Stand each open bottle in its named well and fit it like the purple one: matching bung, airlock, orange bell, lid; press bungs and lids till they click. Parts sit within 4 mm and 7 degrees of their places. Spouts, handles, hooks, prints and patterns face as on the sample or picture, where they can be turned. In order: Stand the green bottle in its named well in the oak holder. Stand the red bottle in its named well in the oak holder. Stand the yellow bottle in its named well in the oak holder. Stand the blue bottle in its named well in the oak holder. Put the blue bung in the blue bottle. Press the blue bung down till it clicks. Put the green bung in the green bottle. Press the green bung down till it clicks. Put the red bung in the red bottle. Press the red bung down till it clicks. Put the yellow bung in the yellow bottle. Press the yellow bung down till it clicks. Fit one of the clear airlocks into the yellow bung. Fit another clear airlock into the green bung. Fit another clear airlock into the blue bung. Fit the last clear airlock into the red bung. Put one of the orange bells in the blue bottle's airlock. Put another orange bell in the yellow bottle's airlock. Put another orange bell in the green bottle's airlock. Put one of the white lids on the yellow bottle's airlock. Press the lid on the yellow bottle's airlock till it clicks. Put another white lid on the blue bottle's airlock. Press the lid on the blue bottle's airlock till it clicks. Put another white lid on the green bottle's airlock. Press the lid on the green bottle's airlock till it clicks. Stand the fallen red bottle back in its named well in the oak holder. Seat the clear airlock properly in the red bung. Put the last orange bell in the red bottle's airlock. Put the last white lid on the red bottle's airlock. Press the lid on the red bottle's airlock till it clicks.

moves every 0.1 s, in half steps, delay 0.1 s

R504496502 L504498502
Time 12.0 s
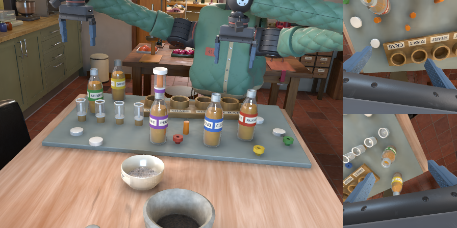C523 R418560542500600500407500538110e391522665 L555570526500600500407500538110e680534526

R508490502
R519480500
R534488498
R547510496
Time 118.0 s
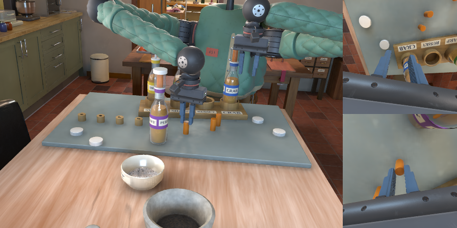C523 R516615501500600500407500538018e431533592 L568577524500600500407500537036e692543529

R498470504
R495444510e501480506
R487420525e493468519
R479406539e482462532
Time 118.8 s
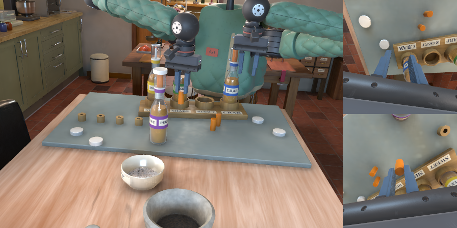C523 R510589512500600500407500538018e425520603 L568576525500600500407500537036e692543529

R466406559e472470550 L455496493
R464406563e474470554 L439526489
R465410564e474474554 L434560489
R461408566e472476557 L436582488
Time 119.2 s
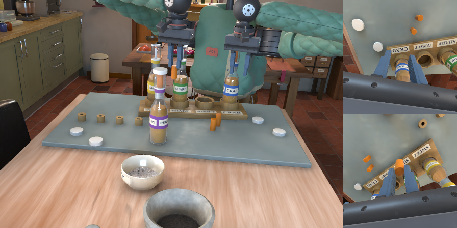C523 R503570523500600500407500538018e419512616 L558579522500600500407500537036e684541526

R462412568e472480557 L445592492
R462414571e473482559 L456596494
R461422574e471488560 L473586498498502501500
R459430575e471492560 L486574500
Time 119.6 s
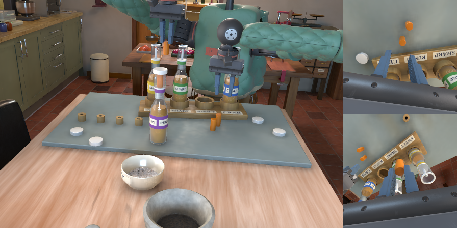C523 R495553537500600500407500538018e412506630 L548598520500600500407500537036e674548520

R462448571e471500556 L494556501
R467470561e474508545 L497538502
R474494545e479516530 L498520501
R483512529e485518514
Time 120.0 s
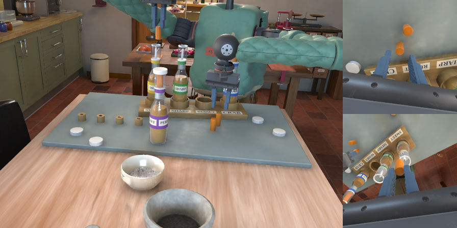C523 R488544550500600500407500538018e406505644 L546609520500600500408500538036e672554519

R492514514
hold
hold
hold
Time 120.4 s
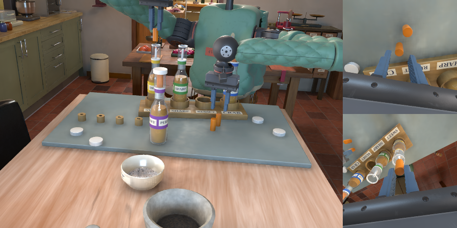C523 R486546552500600500407500538018e404507647 L546609520500600500408500538036e672555518

hold
hold
R504498502 L503496501
hold
hold
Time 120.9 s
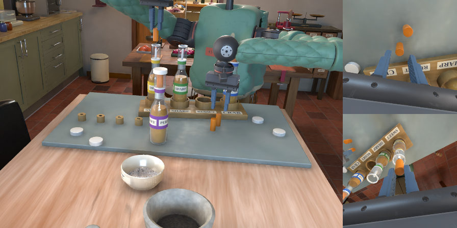C523 R486546552500600500407500538018e404506647 L546609520500600500408500538036e672555518

hold
R502510503 L502508503
R502522503 L502518503
R501532502 L501524502
R501532502 L500520500
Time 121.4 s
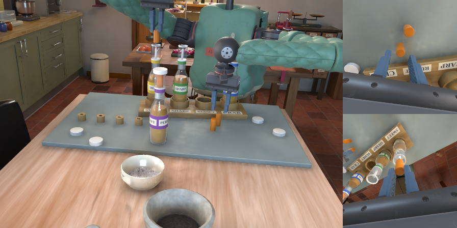C523 R487549553500600500407500538018e404507647 L547611520500600500408500538036e673556518

R502532503 L499516503
R502528503e496512490 L500510504500498500478
R501524502 L500504504
R501520502 L501500502500500500500
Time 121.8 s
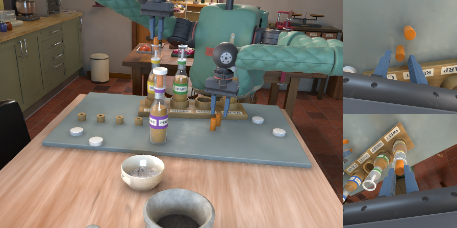C523 R487556552500600500407500538018e402510646 L547615520500600500407500538035e673558518

R501514502
R501508502500500500513
R499502503
hold
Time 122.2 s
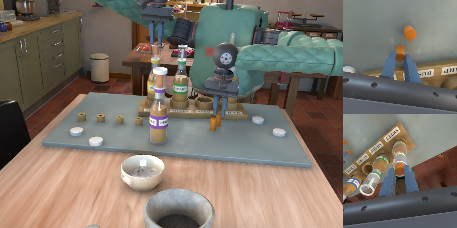C523 R487559552500600500407500538018e402511646 L547615520500600500407500538019e673558518

R502498503
R501494502 L501494502
R495476496 L499472503
R485460488 L498444504
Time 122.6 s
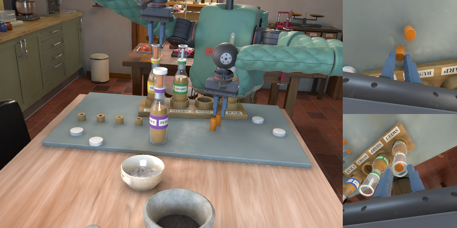C523 R487559552500600500407500538031e402511646 L547615520500600500407500538019e673558518

R470464474e505498490 L494414509e486462500
R453482459500500500527e502508485 L488398515e478452499
R438512446e498522478 L480394522e470450497
R430536437e495534473 L475394525e465452496
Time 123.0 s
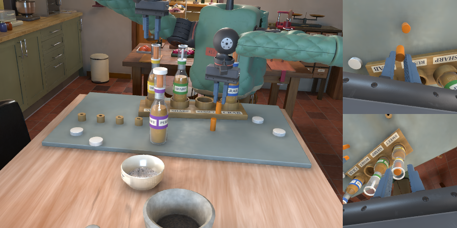C523 R481553547500600500407500538031e402511645 L546600521500600500407500538019e671550519

R429550436e494538471 L472398527e460454497
R430554437e494540468 L468398532e453452496
R432558441e496540467 L465400538e448452497
R436558443e498540466 L462404540e444452497
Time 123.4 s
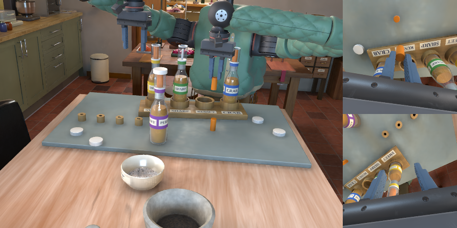C523 R466563533500600501407500538058e401517642 L540580526500600500407500538019e664539519

R437560440e500540462 L461404543e441452499
R436562439e502540458 L458408545e437452501
R438564442e504542457 L452414548e433454502
R441564443e506542456 L449420551e429456504
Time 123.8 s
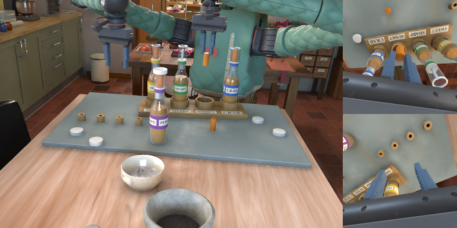C523 R453576521500600501407500538058e400524636 L531560535500600500407500538019e654527519

R440566441e509542454 L445426555e426458506
R441566443e511542453 L446438557e426462506
R442566444e512544450 L448460553e429474504
R445570445498500501500e513546449 L454480547e440486502
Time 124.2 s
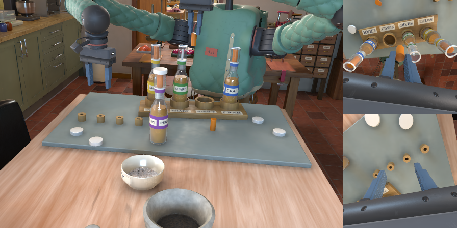C523 R440590509500600501407500538058e401531630 L519546545500600500407500538019e640517521

R448574447e516548450 L467502534
R454572453 L485514521
R464570461 L497512511
R477560474
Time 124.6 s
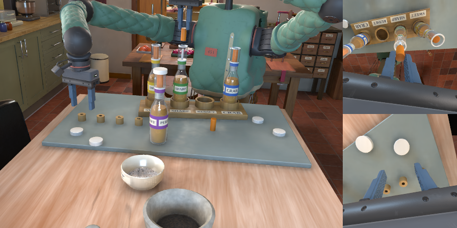C523 R428606498501600500407500538058e403539622 L512545552500600500407501538019e632514522

R487548487 L502496503
R495532496 L502496503
R500516500
hold
